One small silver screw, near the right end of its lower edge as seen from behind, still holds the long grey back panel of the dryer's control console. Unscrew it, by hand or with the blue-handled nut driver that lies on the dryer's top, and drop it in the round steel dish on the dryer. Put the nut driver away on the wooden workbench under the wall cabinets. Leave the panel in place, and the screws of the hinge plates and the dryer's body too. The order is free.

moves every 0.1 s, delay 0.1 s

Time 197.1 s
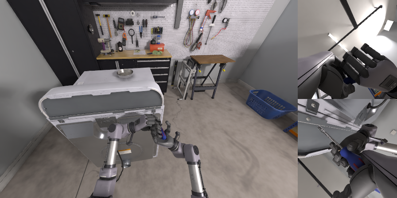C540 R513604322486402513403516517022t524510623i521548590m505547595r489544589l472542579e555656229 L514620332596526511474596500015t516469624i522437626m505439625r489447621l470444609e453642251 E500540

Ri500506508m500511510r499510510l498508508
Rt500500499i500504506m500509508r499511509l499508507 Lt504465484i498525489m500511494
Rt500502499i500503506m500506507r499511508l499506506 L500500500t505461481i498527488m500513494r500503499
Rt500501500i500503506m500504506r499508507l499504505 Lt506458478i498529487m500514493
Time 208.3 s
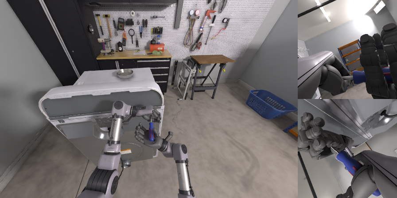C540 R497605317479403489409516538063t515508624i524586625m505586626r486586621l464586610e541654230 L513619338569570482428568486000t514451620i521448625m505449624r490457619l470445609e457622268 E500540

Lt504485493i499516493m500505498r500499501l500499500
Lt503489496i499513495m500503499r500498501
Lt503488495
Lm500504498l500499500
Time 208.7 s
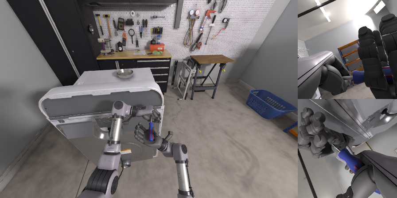C540 R497603317479403489409516538063t515508624i524586625m505586626r486586621l464586610e541654229 L513619338569570482428568486000t514453621i521447626m505449624r489456620l470445609e457622268 E500540

Ri499486500m500486500r501486500l502492501 Li499514494
Ri499492502m500491503r501491503l503484502
Ri498482497m500482495r502482497l503484501 Ll500499500
Ri498482496m500482494r501482495l503484499
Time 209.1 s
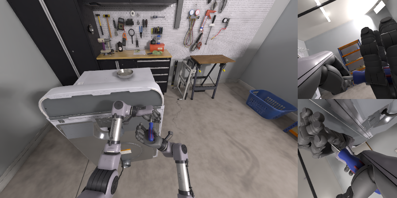C540 R497603317479403489409516538054t515508624i523577626m505577627r487577622l466577611e541654229 L513619338569570482428568486000t514453622i521447626m505449625r489455620l470444609e457622268 E500540

Ri498482495m500483493r501483495l503484498
Ri499483493m500484491r501484493l503484497 Ll500499500
Ri499484492m500485490r501485492l503485495
Ri499484491m500486490r501485491l503485494
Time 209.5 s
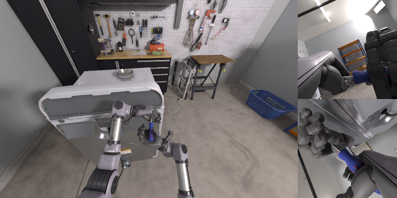C540 R497603317479403489409516538032t515508624i521555620m505555618r488555616l470556609e541654229 L513619338569570482428568486000t514453622i521447626m505449625r489455620l470443609e457622268 E500540

Ri499486490m500487489r501487490l503486493 Ll500499500
Ri499488490m500488488r501488489l503487492
Ri499492491m500490487r501489488l502488491
Ri500495493m500491487r501490487l502491492 Ll500499500
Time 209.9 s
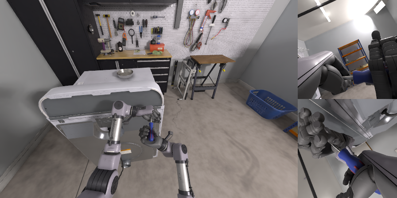C540 R497603317479403489409516538013t515508624i520535607m505537603r490537603l474537600e541654229 L513619338569570482428568486000t514453622i521447626m505449625r489455620l470442609e457622268 E500540

Ri500498494m500493487r501491487l501494493
Rt503523501i500500495m500498492r500497491l500502498
Rt505533497i500499495m500499492r500497490l500498495 Ll500499500
Rt507544486i500499494m500501493r500498491l500497494
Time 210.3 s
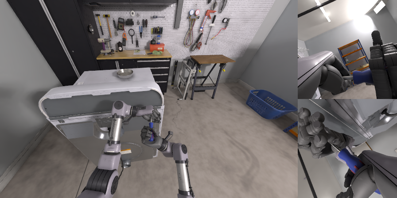C540 R497603317479403489409516538001t516513625i520530598m505528587r490526587l476528591e541654229 L513619338569570482428568486000t514453622i521447626m505449625r489455620l469441609e457622268 E500540

Rt507540481i500499494m500501493r500499492l501496493 Lt503482491i499517493m500505497
Rt506537480i500496492m500502494r500501494l500498495 Lt504478489i498519492m500506497r500501500
Rt506533482i500494490m500502495r500502495l500499495 Lt505475486i498521490m500507496
Rt505529483i500492488m500502495r500502495l500500495 Lt506471483i498523488m500509495r500502499
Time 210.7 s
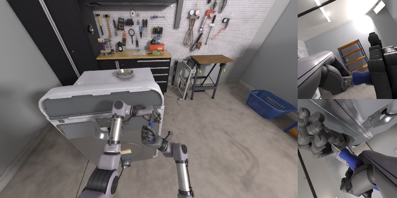C540 R497603317479403489409516538000t520543618i520538597m505529578r490525576l476525584e541654229 L513619338569570482428568486000t514453622i521448626m505449624r489455620l469440609e457622268 E500540

Ri500492488m500503495r500502495l500500495 Lt507468480i498525487r500503499
Ri500492488m500503495r500502495l500500495 Lt507467478i498526486m500510494l500501500
Ri500492488m500503496r500503495l500500495
Ri500492489m500503496r500503496l500500495 Lm500511494
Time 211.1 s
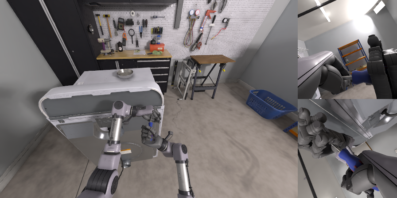C540 R497603317478403489409516538000t521550615i521542594m505533572r490527570l476525577e541654229 L513619338569570482428568486000t513451621i521449626m505449625r490458619l469440609e457622268 E500540

Ri500493488m500504496r500503496l500501496
Rt504521487m500504496r500503496l500501496
Rt504524485i500493489m500504496r500503496l500501496
Rt505527481i500493489m500503496r500504496l500501496
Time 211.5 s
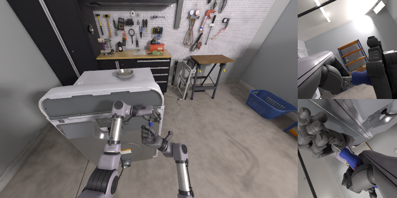C540 R497603317478403489409516538000t522554613i521544591m505537567r489531565l476526571e541654229 L513619338569570482428568486000t513451621i521449626m505449625r490458619l469440609e457622268 E500540

Rt505528479i500493489m500503495l500502496
Rt505528479i500493489m500503495r500504496l500502496
Rt505527479i500493490m500503495l500502496
Rt506527478i500493490m500503494r500503495l499502496
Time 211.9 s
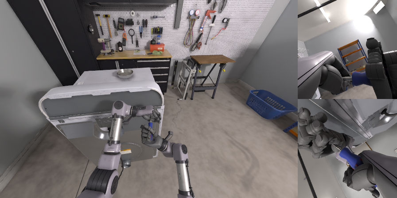C540 R497603317478403489409516538000t523561611i522549590m505539566r489534563l475528565e541654229 L513619338569570482428568487000t513451621i521449626m505449625r490458619l469440609e457622268 E500540

Rt506527478i500494490r500502494l499502496
Rt505527477m500502493r500502493l499502496
hold
Rt503519482i500495491m500502498r500503496l499503497
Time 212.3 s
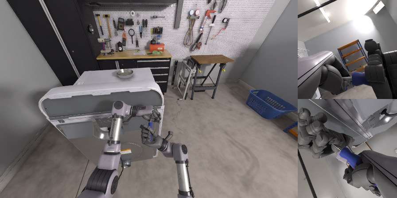C540 R497603317478403490409516538000t524566610i522553585m505539565r489535562l474530560e541654229 L513619338569570482428568487000t513451621i521449626m505449625r490458619l469440609e457622268 E500540

Rt504523478l499503497
Rt504523478i500496491m500504497l499503497
Rt504522479i500496492m500503495r500503494l499503497
Rt496486511i499494497m500503494r500502493
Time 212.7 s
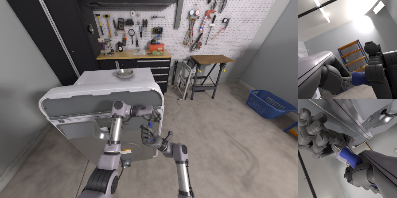C540 R497603317478403490409516538000t525569608i522553579m505540566r489535563l474534556e541654229 L513619338569570482428568487000t513451621i521449626m505449625r490458619l469440609e457622268 E500540

Rt491459520i500495495m500502493r500502492
Rt492462517i500496495m500502492r500501491
Rt493464508i500497493m500501491r500501491
Rt495471502i500496495
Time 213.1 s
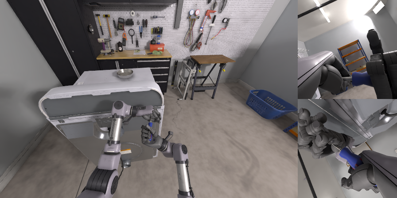C540 R497603317478403490409516538000t518538625i522548572m505540565r489535561l473536554e541654229 L513619338569570483428568487000t513451621i521449626m505449625r490458619l469440609e457622268 E500540

Rt496476499i500496495m500502493
Rt498485498i500497494m500503495r500503495
Rt500496498i500498493m500504497r500504497
Ri500499492m500505498r500505498
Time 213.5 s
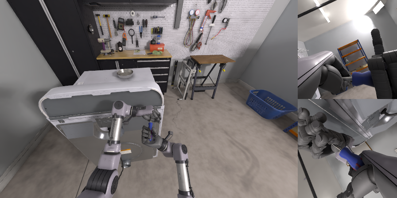C540 R497603317478403490409516537017t513508626i522543567m505538564r489533560l473536554e541654229 L513619338569570482428568487000t513451621i521449626m505449625r490458619l469440609e457622268 E500540

hold
Rt500501500i500500497m500502500
Ri500501496m500501499r500504497
Ri500502494m500501498r500503496
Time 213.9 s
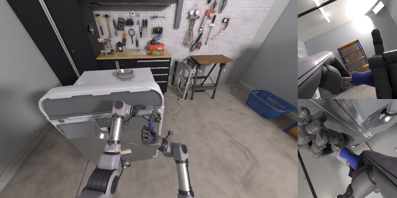C540 R497603317478403489409516537017t513509625i522542566m505540565r489535561l473536554e541654229 L513619338569570482428568487000t513451621i521449626m505449625r490458619l469440609e457622268 E500540

Rm500502496r500503495
Rt502514500i500501492m500502495r500503494
Rt505534498i500500492m500503495r500502493
Rt506538494i500500491m500503494
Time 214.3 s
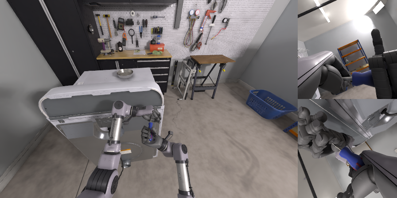C540 R497603317478403489409516537009t515517625i522541566m505540564r489536561l473536554e541654229 L513619338569570482428568487000t513451621i521449626m505449625r490458619l469440609e457622268 E500540

Rt507540486m500503495
Rt507538477
Rt507534476r500503495
Rt506530476i500502494m500504497r500503496
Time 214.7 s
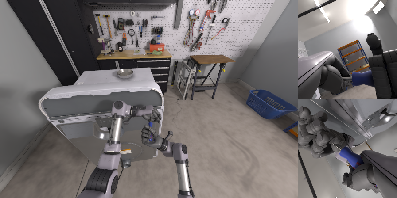C540 R497603317478403489409516538000t522557614i522541564m505540564r489535560l473536554e541654229 L513619338569570482428568487000t513451621i521449626m505449625r490458619l469440609e457622268 E500540

Rt506528477r500504496
Rt505527478i500501493r500504497
Rt505527477i500501492m500503497
hold
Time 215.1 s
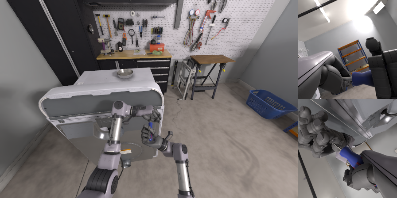C540 R497603317478403489409516538000t523562610i522542565m505541564r489536561l473536554e541654229 L513620338569570482428568487000t513451621i521449626m505449625r490458619l469440609e457622268 E500540

hold
Lt507474483i498521489m500508495r500497501l499498501
Lt504497497i500500498m500492500r499484503l498492501
Lt501527504i502481501m500473502r497467504l496482501
Lt499539505i503471500m500469502r497467502l497485501
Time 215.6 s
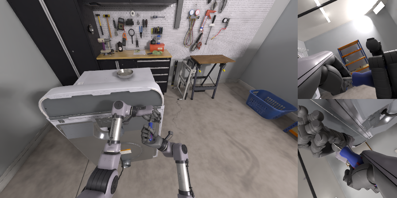C540 R497603317478403489409516538000t523562610i522542565m505541564r489536561l473536554e541654229 L513619338569570482428568486000t514452620i521446625m505444624r489448622l468435610e457622268 E500540

Lt501541503m500479500r498481499l497486499
Lt501519500i501486499r499490498
Lt501504499m500498499r499494499
Li500498500
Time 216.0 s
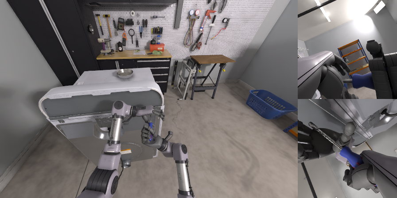C540 R497603317479403489409516538000t523562610i522542565m505541564r489536561l473536554e541654229 L513619338569570482428568486058t515492625i524419625m505418625r486420622l465418609e457622268 E500540

Lt500498500
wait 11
R502499501499500501500 L499498500
R505499502497499503500 L496496501
R508499503495498505500 L492492502
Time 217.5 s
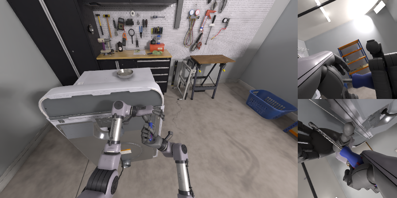C540 R497603317479403489409515538000t523562610i522542565m505541564r489536561l473536554e541654229 L513619338569570482428568486057t515490624i524417626m505417625r486417622l464417609e457622268 E500540

R511499504493498506500 L489490503
R514498504491497508500 L487490504502499497500
R515497504490496509500 L488493504503497492500
R517497504489496510500 L490498504504495489500
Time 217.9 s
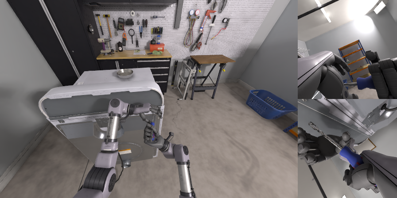C540 R502603319488401499406511534000t523562610i522542565m505541564r489536561l473536554e543655228 L509615339570569483429569486057t515490624i524417626m505417625r486417622l464417609e454621269 E500540

R518497505489496511500 L493503504505495487500
R519497505489496511500 L496505504505495486500
R518496505489496510500 L498506504505495485500
R516496505490497509500 L498506504505494485500
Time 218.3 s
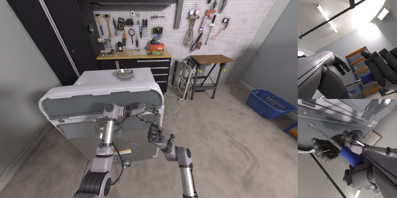C540 R510601322502401514404502527000t523562610i522542565m505541564r489536561l473536554e545656225 L506615341582556493443581487057t515490624i524417626m505417625r486417622l464417609e449626266 E500540

R515497504491497509500 L497507503505494486500
R512498503492497508500 L497507503505494486500
R510498503494498506500 L498507504506495486500
R507498502496499504500 L498507504505495486500
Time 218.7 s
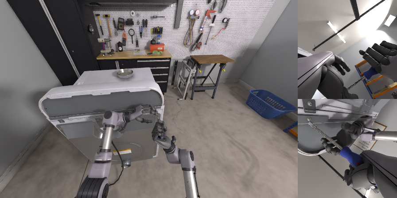C540 R517600324513405528403493522000t523562610i522542565m505541564r489536561l473536554e547658222 L506617343592538504463592489057t515490624i524417626m505417625r486417622l464417609e447631262 E500540

L498506504505495486500
L498507504505495486500
L498506503505495487500
L499505503504496490500
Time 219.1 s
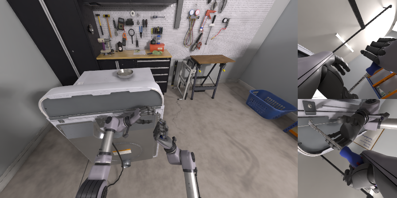C540 R519600324516407531403490522000t523562610i522542565m505541564r489536561l473536554e548658222 L505619345598518513483598495057t515490624i524417626m505417625r486417622l464417609e445633261 E500540

L499504502503497492500
L500503502502498494500
L500501501
hold
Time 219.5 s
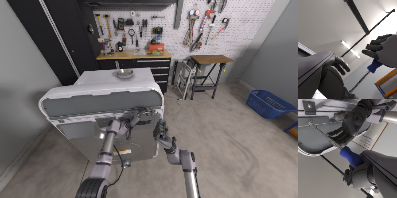C540 R519600324516406531403490522000t523562610i522542565m505541564r489536561l473536554e548658222 L505620346598504518496600499057t515490624i524417626m505417625r486417622l464417609e445632262 E500540

hold
hold
R501500502500499502500 L502499500499500504500t500496500i500503500m500503500r500503500l501504500
R501500503500499504500 L504498499499500508500t500493500i499507500m500507500r501507500l502508500
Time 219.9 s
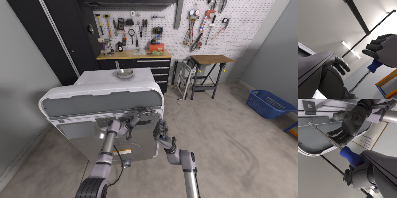C540 R519600324517407531403490522000t523562610i522542565m505541564r489536561l473536554e548658222 L505620346598505519496600499057t515489624i524417626m505417625r486417622l464417609e445632262 E500540

R502500504501499505500 L506497499499500512500t500490500i499509500m500510500r501510500l502510500
R502500504501498505500 L506496499498500515500t500489500i499510500m500511500r501511500l502510500
R502500505501498505500 L507495499497500517500t500489500i499506500m500510500r501507500l501505500
R502500505500498506500 L509495498497500518500t500497500i499506500m500505500r500505500l501505500
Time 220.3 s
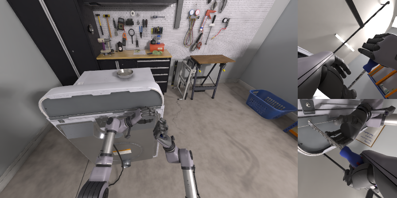C540 R520600326522408531403483519000t523562610i522542565m505541564r489536561l473536554e547657224 L507620346596523518477597497034t515478625i523428626m505429625r487429622l467429609e447634260 E500540

R502500505500498506500 L510495498497500519500t500497500i500505500m500503500r500504500
R502501504501498506500 L509495499497499519500t500497499i500504499
R502501504501498505500 L509495499498500519500t501488497i500506498m500504499r500501500
R501500504500499504500 L508496499498500517500t501500500i500501500m500501500
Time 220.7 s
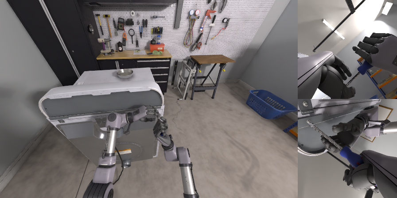C540 R521600328529410531405474516000t523562610i522542565m505541564r489536561l473536554e547656227 L510619345586549517452587492023t515472624i522434625m505434625r488434622l468433609e452634260 E500540

R501500503500499503500 L507496499498500514500t500496500i500503500m500501500
L505498499498500510500t499504502i500498501m500499501
R500500499500500500500 L502499500499500506500m500499500
Lt500503500
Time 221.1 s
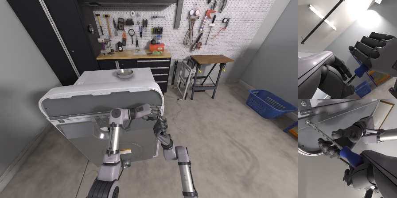C540 R521600329532411531405471515000t523562610i522542565m505541564r489536561l473536554e546655228 L513618345575564515437577490020t515470624i522436625m505435625r487433622l468433609e457631261 E500540

Li500499500
hold
L501500500500500499500t500499500i500501500m500501500r500502500l500501500
L500501499501500496500t500496500i500503500l500502500
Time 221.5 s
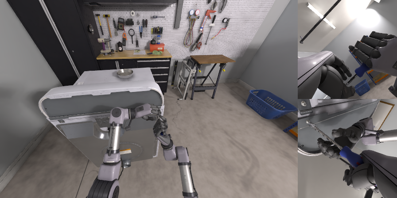C540 R521600329532411531405472515000t523562610i522542565m505541564r489536561l473536554e546655228 L513618345575565515436576490022t515472624i522434625m505434625r487434622l468433609e458630262 E500540

L499501499501500492500t500499500i500501500r500501500l500501500
L499502498502500488500t500496499i500503499m500501500l500501500
L499502498502500485500t500501500i500499500
L498503498503500483500i500499500
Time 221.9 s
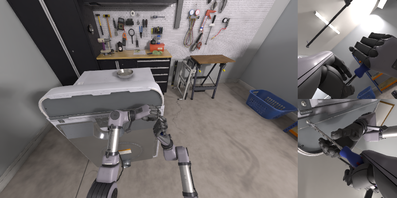C540 R521600329532411531405472515000t523562610i522542565m505541564r489536561l473536554e546655228 L513618344583554516447584492017t515469624i522437625m505435625r488435622l468434609e456632260 E500540

L499502499503500481500
L499503499503500480500
L499503499503500481500
L500503498503500482500
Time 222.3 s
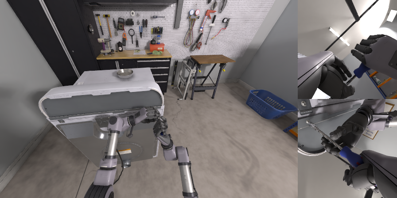C540 R521600329532411531405472515000t523562610i522542565m505541564r489536561l473536554e546655228 L513618344594529518471596496019t515470624i522436625m505436625r488435622l468435609e452636258 E500540

L500503498502500483500
L500502499502500487500
L499501499501500490500
L499500500501500494500
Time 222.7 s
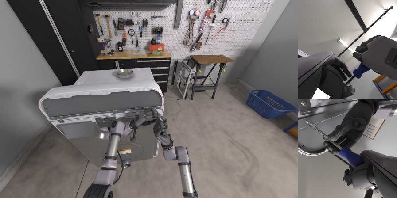C540 R521600329532411531405472515000t523562610i522542565m505541564r489536561l473536554e546655228 L513618343598508519492600499019t515470624i522436625m505436625r488435622l468435609e451636258 E500540

hold
hold
hold
R499499503 L500500501
R498498505 L500500502
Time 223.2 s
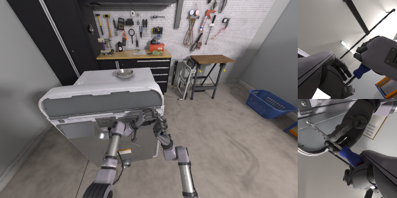C540 R521600329532411531405472515000t523562610i522542565m505541564r489536561l473536554e546655228 L512618343598504519496600499019t515470624i522436625m505436625r488435622l468435609e451635258 E500540

R499497505 L500500503
R499498504 L500500504
R500500503 L500501503
R500501503 L499500503
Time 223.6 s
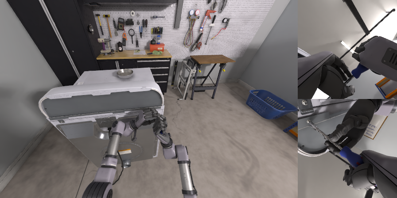C540 R521600331532411531405472515000t523562610i522542565m505541564r489536561l473536554e546655230 L512618344598504519496600500019t515470624i522436625m505436625r488435622l468435609e451634260 E500540

R499500502500500498500 L499500502
R498500502501500496500
R498500502501499495500
R498500502501499494500
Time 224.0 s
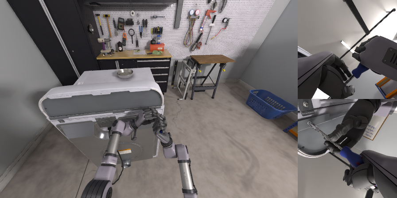C540 R520600331529410531405474515000t523562610i522542565m505541564r489536561l473536554e546654231 L512618345598504519496600499019t515470624i522436625m505436625r488435622l468435609e450633261 E500540

R497500501502500494500
R497500500502500494500
hold
hold
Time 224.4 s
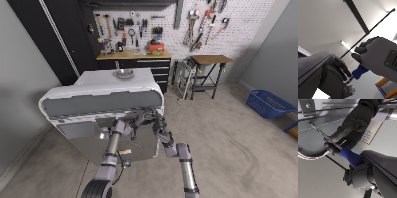C540 R519600331521407530403482513000t523563610i522542565m505541564r489536561l473536554e548654231 L512618345598504519496600499019t515470624i522436625m505436625r488435622l468435609e450633261 E500540

R500500500
hold
hold
R500502500502500499500 L500501500
R499504499504500498500 L500502501
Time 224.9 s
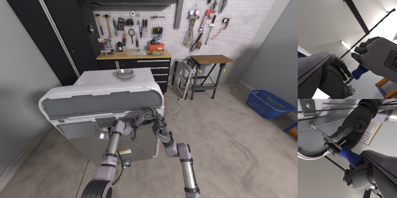C540 R519600331520407529402483513000t523563610i522542565m505541564r489536561l473536554e548654231 L512618345598504519496600499019t515470624i522436625m505436625r488435622l468435609e450633261 E500540

R499506499506500497500 L500503502
R498506499506500496500 L500503502
R496506499506500492500 L500503502
R494504499506500488500 L500502502
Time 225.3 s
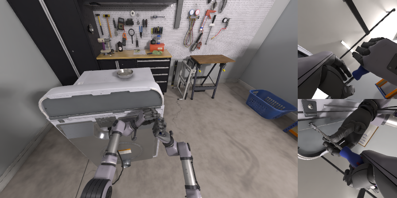C540 R518602330516404523402487512000t523563610i522542565m505541564r489536561l473536554e550653234 L512620346598504519496600499019t515470624i522436625m505436625r488435622l468435609e450632261 E500540

R492503500505500484500
R491501500504500481500
R490501500504500480500
R490501501504501479500
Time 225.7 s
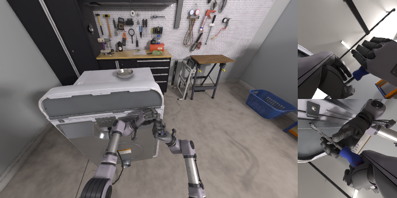C540 R514603329493402517401509511000t523563610i522542565m505541565r489536561l473536554e553653235 L512620346598504519496600499019t515470624i522436625m505436625r488435622l468435609e450632262 E500540

R490502501504501478500i500500498m500499499r500502496
R490503501504500477500i500499497m500498499r500503495
R491503501504500477500i500499495m500498498r500503494
R491503501504500477500i500500493m500499496
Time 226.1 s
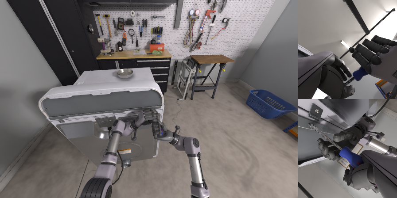C540 R509605328467407513407535512000t523563610i522542565m505539565r489536561l473536554e555652236 L512620346598504519496600499019t515470624i522436625m505436625r488435622l468435609e450632262 E500540

R491504501504500476500i500501493m500501496r500502493
R491505501504500476500m500502496
R492506501505500477500
R492506501505500477500
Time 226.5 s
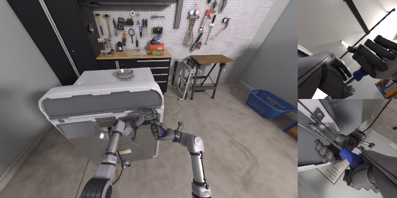C540 R504607328441420510421560514000t523563610i522541565m505539564r489535560l473536554e556651238 L512620346598504519496600499019t515470624i522436625m505436625r488435622l468435609e450632262 E500540

R493507501504500476500i500500498m500502500r500504498
R494507501504500476500i500500496m500503500
R494508501504500476500i500500494m500504499r500504498
R494508501505499477500i500501493m500504498
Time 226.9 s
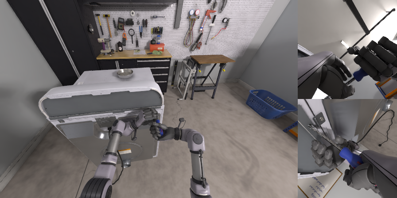C540 R501611327420440507442580517000t523563610i522541565m505540566r489536562l473536554e553650241 L512620346598504519496600499019t515470624i522436625m505436625r488435622l468435609e450632262 E500540

R494508501504499478500m500503496r500503494
R495509501503499479500i500501493m500501495r500502492
R497506501501499486500
Ri500500497m500497499r500501497
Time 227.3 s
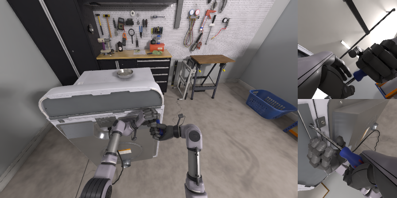C540 R499615327407464505465591521000t523563610i522541565m505542565r489537561l473536554e547647244 L512620346598504519496600499019t515470624i522436625m505436625r488435622l468435609e450632262 E500540

R500501502500499497500i500501494m500497498r500502496
Ri500501493m500496498r500503495
Rm500498497r500503494
Rm500500497r500502493
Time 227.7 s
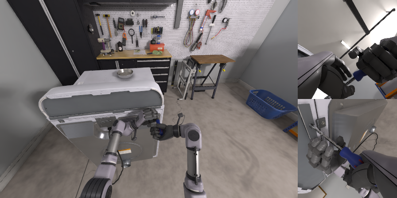C540 R499616327406466505468592522000t523563610i522542565m505538564r489537561l473536554e546647245 L512620346598504519496600499019t515470624i522436625m505436625r488435622l468435609e450632262 E500540

Rm500503497 L500499502
hold
L499499502
hold
hold
